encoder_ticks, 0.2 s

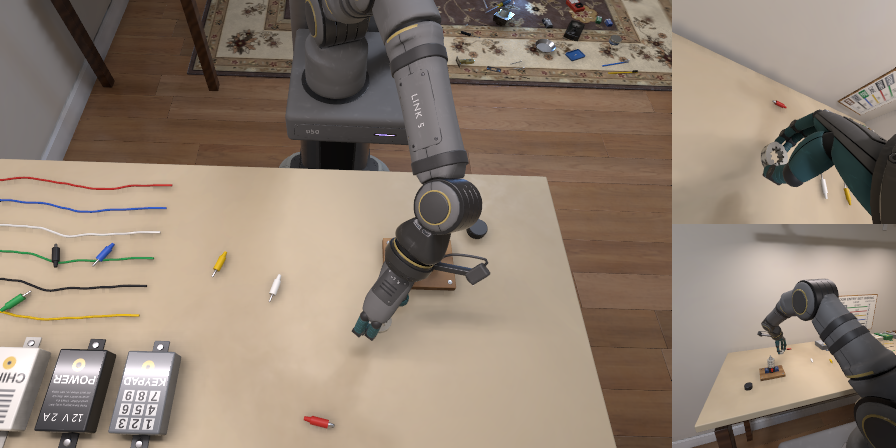R joints -22 39 -6 77 -37 51 81, 608 86 63, 0 0 -100, 74 -68 0, 28, tips 13 17 104, 20 57 105, 6 57 105. Torso joints 470. Base. Camera 786 17 677, -48 0 -88, -4 100 2
1797,2488,1976,2926,1629,2623,2966,28,13,17,104,20,57,105,6,57,105,470,0,0,2048

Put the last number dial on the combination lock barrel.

1810,2381,2008,3002,1633,2591,2857,13,14,30,102,19,50,103,5,50,103,470,0,0,2048
